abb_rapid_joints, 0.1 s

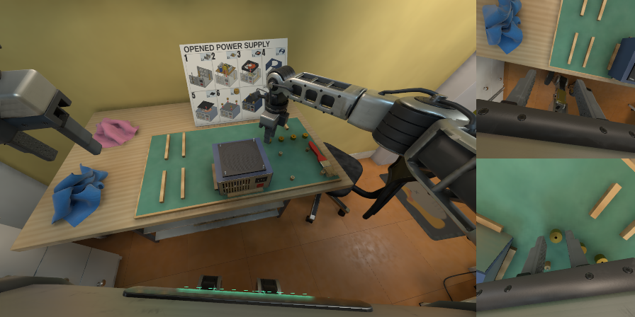R joints 78 15 -86 59 -101 85 -14, 554 -93 47, 0 -1 -100, 85 -52 0, 31. L joints 102 83 -70 140 107 -106 -107, 281 293 260, 16 3 -99, 23 -97 0, 61. Torso joints 451. Base. Head 3 51. Camera 116 3 458, 62 3 -78, 5 -100 0
T_ROB_R: MoveAbsJ [77.8,14.8,-85.7,59.3,-100.8,85.4,-14.1], vmax, fine, tool0;
T_ROB_R: g_MoveTo 31.0;
T_ROB_L: MoveAbsJ [102.2,82.5,-69.9,139.6,107.2,-106.1,-107.4], vmax, fine, tool0;
T_ROB_L: g_MoveTo 60.8;
Set_torso [450.9];
Set_base [0.0,0.0,0.0];
Set_head [2.6,51.3];

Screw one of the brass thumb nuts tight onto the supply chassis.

T_ROB_R: MoveAbsJ [76.9,14.5,-86.0,58.5,-101.3,84.2,-14.5], vmax, fine, tool0;
